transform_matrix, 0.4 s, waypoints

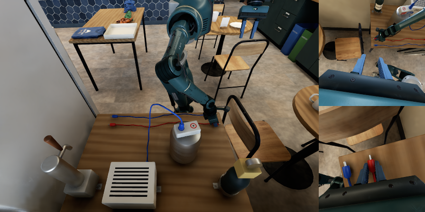R 338 -409 756, 40 14 -91, 33 -95 0, 19. L 353 -167 1181, 6 -48 -88, -99 -13 0, 36. Base. Camera 230 -996 1487, -27 61 -74, 93 36 -4
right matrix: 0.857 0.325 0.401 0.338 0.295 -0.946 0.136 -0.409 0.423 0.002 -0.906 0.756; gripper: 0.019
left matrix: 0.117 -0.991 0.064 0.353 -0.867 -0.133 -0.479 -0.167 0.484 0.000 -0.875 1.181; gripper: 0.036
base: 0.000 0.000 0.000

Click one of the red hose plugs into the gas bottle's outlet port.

right matrix: 0.858 0.321 0.401 0.339 0.291 -0.947 0.134 -0.411 0.423 0.002 -0.906 0.773; gripper: 0.000
left matrix: 0.117 -0.991 0.064 0.353 -0.867 -0.133 -0.479 -0.167 0.484 0.000 -0.875 1.180
